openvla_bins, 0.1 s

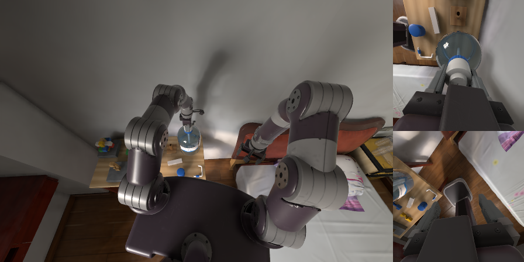R 274 139 752, 0 55 84, 86 43 -29, 94. L -56 -31 938, 0 54 84, 6 -84 54, 55. Base. Camera 1794, 0 -54 -84

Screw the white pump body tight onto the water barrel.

128 128 128 128 128 128 255 128 128 128 128 151 164 122 128 128 128
